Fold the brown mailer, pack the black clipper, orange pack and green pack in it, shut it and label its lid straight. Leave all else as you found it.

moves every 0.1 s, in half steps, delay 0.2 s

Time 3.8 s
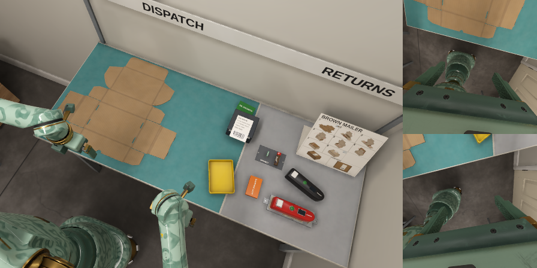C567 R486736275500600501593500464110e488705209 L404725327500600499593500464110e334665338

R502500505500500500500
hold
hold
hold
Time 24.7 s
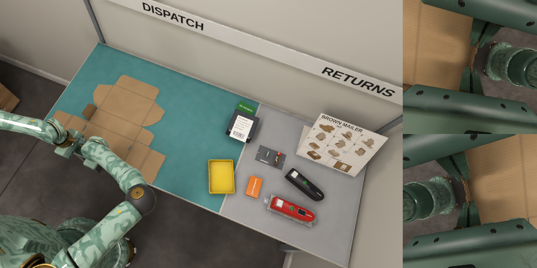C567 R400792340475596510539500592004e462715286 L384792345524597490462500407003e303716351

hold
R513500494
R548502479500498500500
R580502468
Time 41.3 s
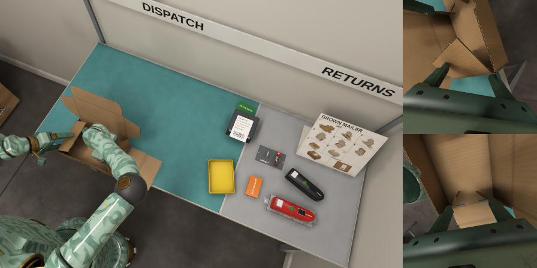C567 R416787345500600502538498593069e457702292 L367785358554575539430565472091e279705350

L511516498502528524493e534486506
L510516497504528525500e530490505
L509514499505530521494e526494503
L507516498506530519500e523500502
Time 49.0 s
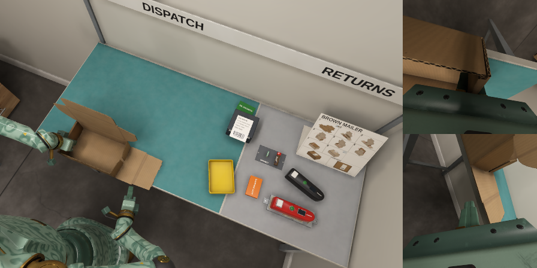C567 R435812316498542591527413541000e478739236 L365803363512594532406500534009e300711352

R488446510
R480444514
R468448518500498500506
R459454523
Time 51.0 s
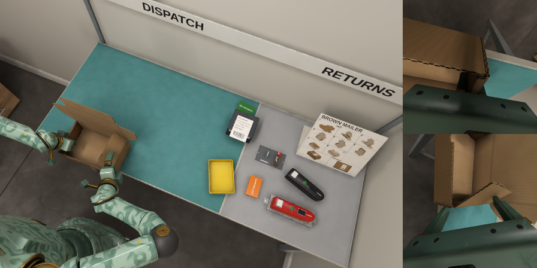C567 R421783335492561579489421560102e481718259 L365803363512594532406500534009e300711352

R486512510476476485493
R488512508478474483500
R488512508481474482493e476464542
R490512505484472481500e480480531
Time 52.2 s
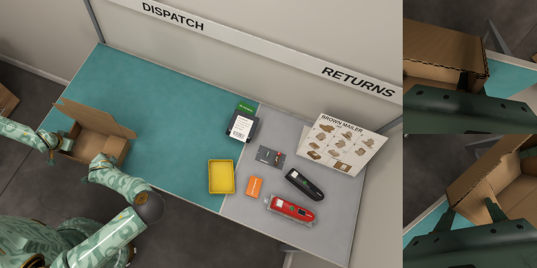C567 R416790337491590543427465558069e470700279 L365803363511594532405500533009e300711352

R497516501498466482492e489504513
R500516500499468480500e490512511
R502520505499468480490e490516511
R506524507497470480500
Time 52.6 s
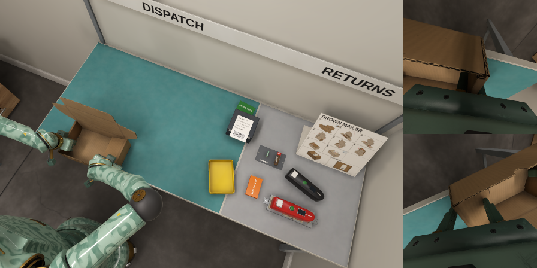C567 R416792337493592538411477539058e468701282 L365803363511594532406500533009e300711352

R509528510496482482494
R514532509497502484500
R514536509499520487500e482538515
R517534506497532490500e486546510
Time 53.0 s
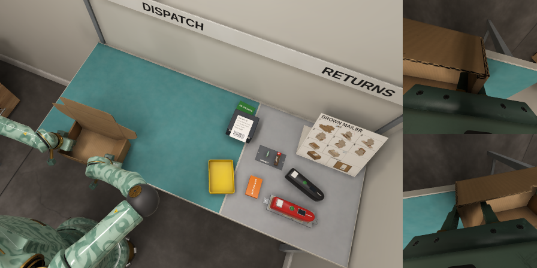C567 R417796338500594535403492522045e465702285 L365803363511594532406500533009e300710352

R516524502498528495482
R513512499499514497500
R514506497501504498490
R517504495501502498490
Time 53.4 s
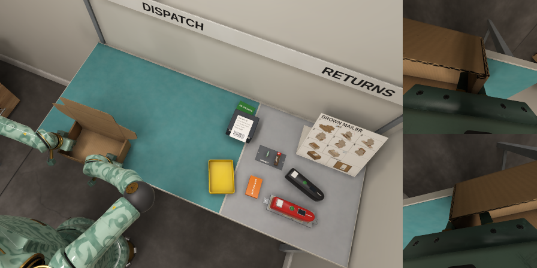C567 R420801339512594532408499538031e462709288 L365803363511594532406500533009e300711352

R517504495500502496490
R514504497498502495490
R511504498498502495490
R511504500498502495490
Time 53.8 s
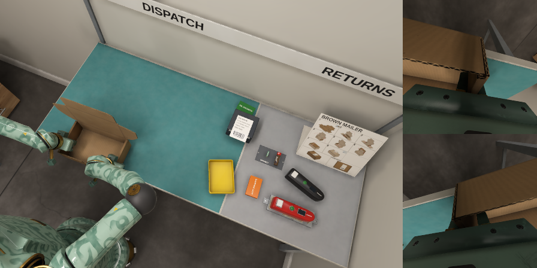C567 R421801339511594533408497539024e463709286 L365803363511594532406500533009e300711352

R509504499498502495490
R507504498498504495491
R506504500497504497492
R504504500499502497493
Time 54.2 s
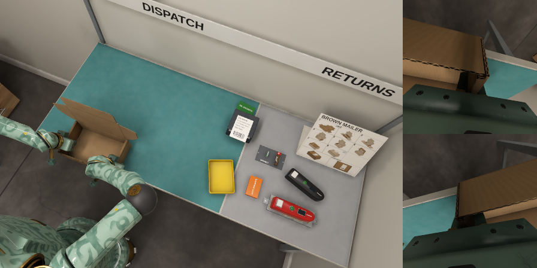C567 R422801338512594533408498539017e464709286 L365803363511594531406500533009e301711352

R504504501499502497494
R502504501499502497495
R502504501498502499495
R502504501498502499495
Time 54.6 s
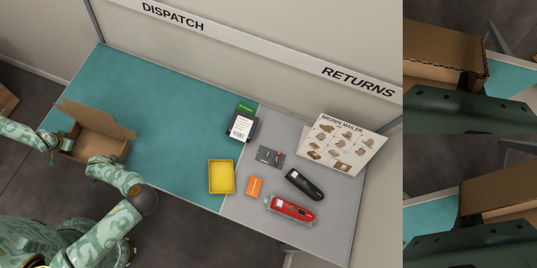C567 R423801338513594533408499539011e464709286 L365803363511594532406500533009e300711352

hold
hold
B501498500
B504493500
B508485500
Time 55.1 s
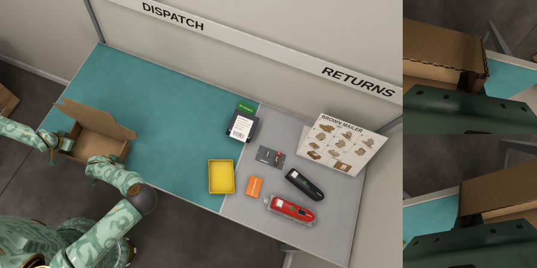C567 R423801338513594532408499539010e464708286 L365803363511594531406500533009e300711352

R506504502 B512476499
B515468499
B518462499
B521456499
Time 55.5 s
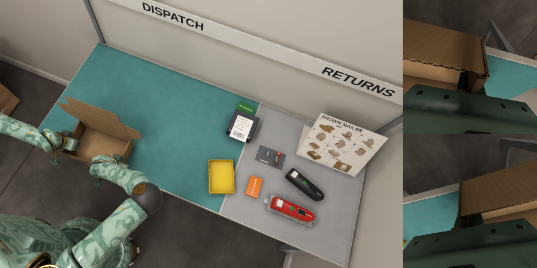C567 R428801339513594532408500539010e470709287 L371803363511594531406500534009e307710353

B524452499
B525450500
B525449500
B525450499
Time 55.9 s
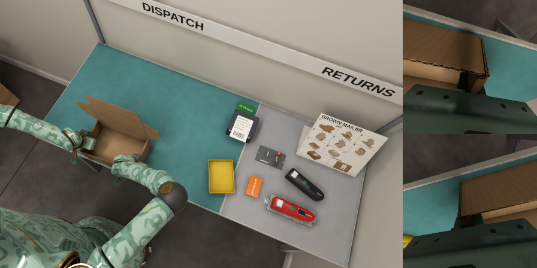C567 R448801340513594532408500539010e490708288 L391803364511595531406500534009e327710354

B524451499
B522454499
B520459500
B518465500
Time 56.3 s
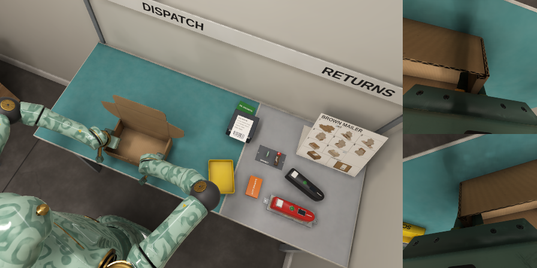C567 R472801341513594531408500539010e513708290 L415803366511595531406500534009e351710356

B514472500
B510479499
B506487499
hold
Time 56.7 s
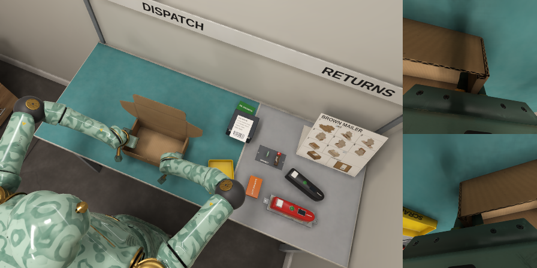C567 R490801343513594531408499539010e530708291 L432803368511595530406500534009e368710357

hold
hold
hold
R504500508500502500506 L505500510500502500506
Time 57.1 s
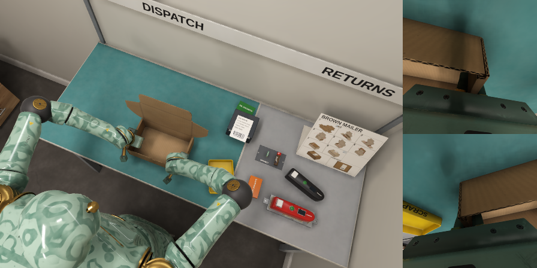C567 R494801343513594532408500539010e534708291 L437803368511595531406500534009e372710357

R506500517 L509500522
R509500522500504500500 L511498528
R508500520500504500500 L512498526502502501500
R508500520500504500500 L511498528502504501500
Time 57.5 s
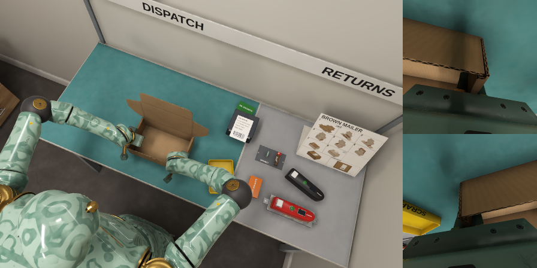C567 R494801344513594531408499540010e534708291 L437803370511595530406500535009e372710357

R508500520500504500500 L510500525
R506508513 L505504515
R502514505 L502508505
R500522500 L501512503
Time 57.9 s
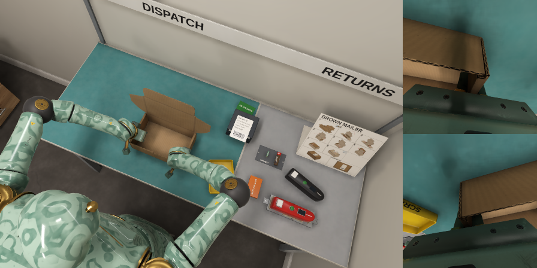C567 R496801349513594531409499541010e533709292 L440803375512595530407500537009e374711357

R500528500501502498500 L501516503
R500530500500502500506 L499520502
R500530500 L499524502
R500528500
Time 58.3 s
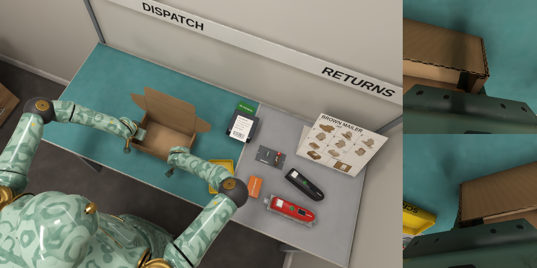C567 R496803349514594531409500542011e532710293 L440803376511595529407500537009e374711357

hold
hold
hold
hold
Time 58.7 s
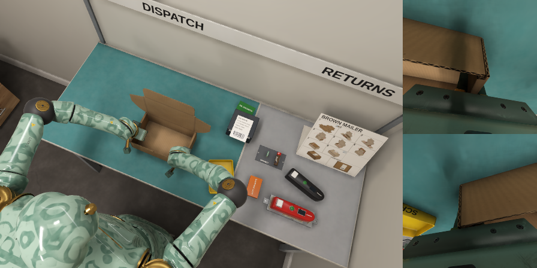C567 R496804349514594530409500542011e531711293 L440803376511595529407500537009e375711357

R502514501503500499490 L501514503503500497490
R502506501503500499520 L501506503503500497521
R500504500
R502504501503502499500 L499504502
hold
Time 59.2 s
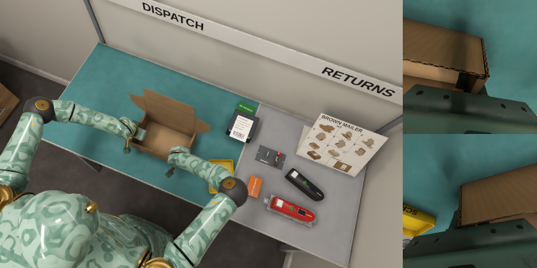C567 R496804349513594530409500542031e532710293 L440803376512595529407500537028e374711357

R501498503 L499498502
R502460507503498499500 L499462497
R503416514501496498504 L498418493504500500504
R503392514501494498500 L495390490504500500500
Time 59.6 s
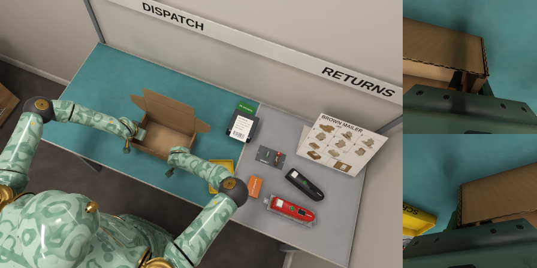C567 R496803349514594531409500542031e532710292 L440803376512595529407500537030e374711357

R507398509500498500510 L491396490502496501500
R523434489497512503500 L478432496491486501500
R542472467492528504509 L465470502482474502504
R550494452492536505500 L458488504478470502500
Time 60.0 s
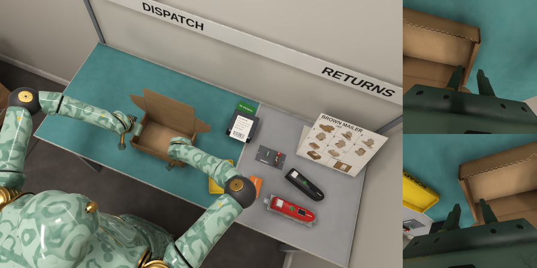C567 R497782352513594532409499541045e535698290 L438782374512594531407500536034e369698358

R550496450492538505510e528480465 L456490505477468504500
R550496450492538505500e525482467 L454490504475468504500
R552494451492536505508e527486463 L456490505476468502504
R552496453493536506500e528490459 L455492507477470500500
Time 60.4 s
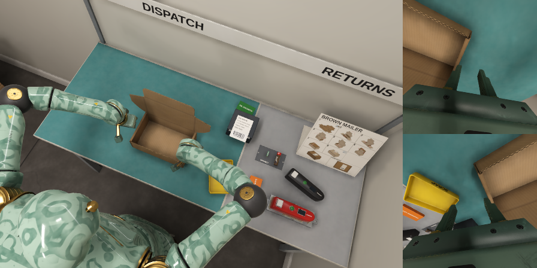C567 R508780342516596522422499563063e541693284 L430779375505598517401502514038e363694358

R553494454493538508504e530498454 L456490505477470500500
R555496456495538509500e532504448 L456490505477468500500
R558496460497536508500e531506445 L457488506477468498500
R559496462499536508500e530514441 L459488508478470496500
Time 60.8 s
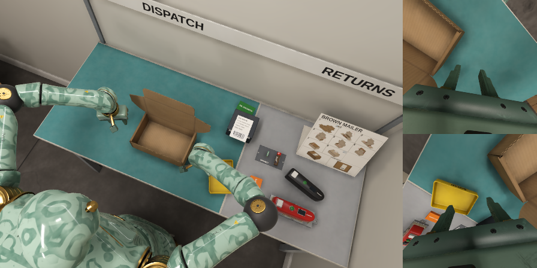C567 R519779332516598513442498582075e547691275 L420777376503600501400503491042e357693357

R558496464499538508500e530520436 L456488509478470496500
R562498465501538509500e525516439 L458488510477468494500
R564498466500536511500 L458486510477468492500
R564496466503536510500 L458486510477470492500
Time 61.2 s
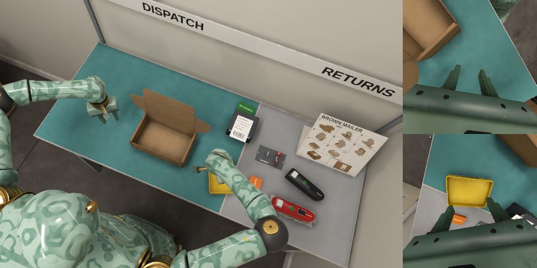C567 R531778325512599509466495594075e553694262 L412774378508599485405503468042e349693355

R561496467503536510500 L458486510479470492500
R561498467501536509500 L460486511480468490500
R563498468500536511500 L462486510480470490500
R563496468503538510500 L476492506487482495500
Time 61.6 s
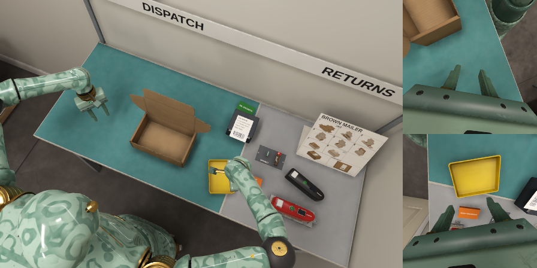C567 R545777318507599508493492599075e557695249 L403771380519594473415502447042e341695353

R563496468503538510500 L490498503
R564498466501536509500
R563498468501536509500
R561496467503536510500
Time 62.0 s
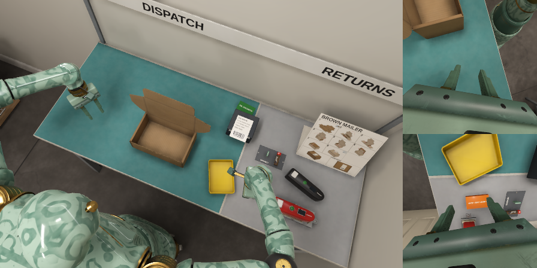C567 R558777311501600509521491597075e559697239 L399770382525591468422500438042e337696351

R561496467503536510500
R563496468501536509500
R563496468501536509500e500498483
R563496468503538510500
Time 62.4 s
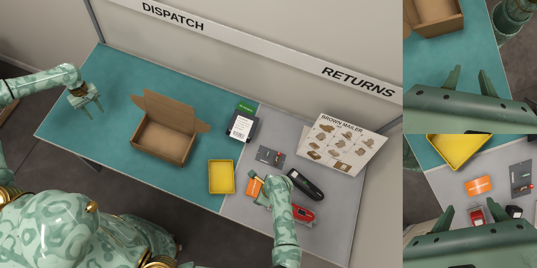C567 R571776304496599511546492588075e559699232 L399770382525592468422500438042e337696351

R563496468503538510500
R563496468503536510500
R563496468503536510500
R562496470501536509500
